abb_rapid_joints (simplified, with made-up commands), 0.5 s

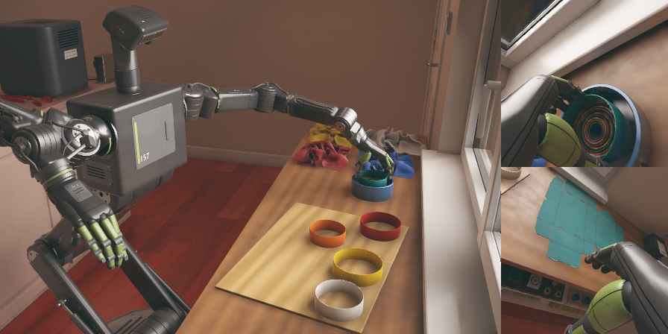R joints 39 136 -42 134 110 -35 14, 300 -410 236, 0 0 -100, 100 0 0, 96, tips 15 -12 123, 21 106 124, 4 106 125, -13 107 122, -28 104 102. L joints 69 71 -75 74 59 -54 41, 543 566 65, -1 4 -100, -87 -49 -1, 90, tips 15 5 124, 21 -99 125, 4 -100 125, -12 -94 121, -28 -94 108. Torso joints 319. Base. Camera 949 -957 728, -46 80 -38, 87 50 -1
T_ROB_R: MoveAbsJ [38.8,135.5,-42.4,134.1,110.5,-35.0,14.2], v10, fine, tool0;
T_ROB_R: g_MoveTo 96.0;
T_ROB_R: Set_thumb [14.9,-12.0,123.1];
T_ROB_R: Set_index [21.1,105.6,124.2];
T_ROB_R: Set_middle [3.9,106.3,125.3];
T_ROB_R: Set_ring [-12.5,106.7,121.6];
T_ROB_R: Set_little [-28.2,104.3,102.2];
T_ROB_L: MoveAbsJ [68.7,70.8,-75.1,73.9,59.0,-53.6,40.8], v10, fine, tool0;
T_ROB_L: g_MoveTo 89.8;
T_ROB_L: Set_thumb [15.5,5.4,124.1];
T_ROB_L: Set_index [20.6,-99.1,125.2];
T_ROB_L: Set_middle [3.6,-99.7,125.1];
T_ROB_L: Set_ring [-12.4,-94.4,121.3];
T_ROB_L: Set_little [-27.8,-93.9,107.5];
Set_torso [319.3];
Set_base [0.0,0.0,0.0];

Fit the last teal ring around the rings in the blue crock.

T_ROB_L: MoveAbsJ [69.2,71.2,-74.7,74.9,59.1,-54.5,40.6], v20, fine, tool0;
T_ROB_L: g_MoveTo 96.0;
T_ROB_L: Set_thumb [15.4,14.9,121.4];
T_ROB_L: Set_index [20.9,-108.5,122.6];
T_ROB_L: Set_middle [3.6,-109.3,123.5];
T_ROB_L: Set_ring [-12.4,-105.5,119.8];
T_ROB_L: Set_little [-27.4,-102.2,103.2];
Set_base [-0.1,0.0,0.0];
